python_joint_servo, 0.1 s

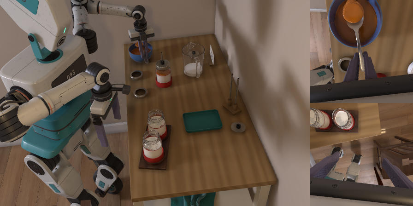R joints 127 31 -103 110 -58 86 -118, 371 -99 262, 0 0 -100, 21 -98 0, 128. L joints 84 134 -92 117 -89 81 -65, 131 584 88, 1 0 -100, 75 67 1, 14. Torso joints 342. Base. Camera 958 -762 1163, -37 64 -67, 89 44 -8
right.servo_j([2.216, 0.539, -1.799, 1.918, -1.014, 1.507, -2.051])
right.gripper.move(0.128)
left.servo_j([1.462, 2.342, -1.611, 2.049, -1.557, 1.420, -1.138])
left.gripper.move(0.014)
torso.move(0.342)
base.move(0.000, 0.000, 0.000)

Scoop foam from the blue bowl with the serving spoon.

left.servo_j([1.460, 2.342, -1.604, 2.053, -1.555, 1.425, -1.134])
left.gripper.move(0.000)
